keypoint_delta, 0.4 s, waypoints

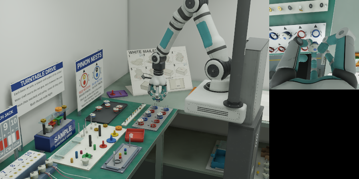R 142 799 2007, 0 100 0, 98 0 18, 28, tips 0 -21 147, 26 -8 109, 13 18 147, -13 18 147, -26 -8 109. Camera 885, 0 35 94, 100 0 0

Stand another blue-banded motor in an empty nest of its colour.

R544506490516501518485500480t500506498i500500500m497496498r504495498l500500500
